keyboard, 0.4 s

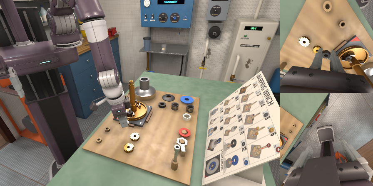R -439 255 401, 0 100 0, -87 0 -50, 94. L -82 457 501, 14 99 10, -17 -7 98, 26. Base. Camera 548, -2 53 85, 100 3 0

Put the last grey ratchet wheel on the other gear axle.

L> d61 r42 w64 k1 e29 j7 x25
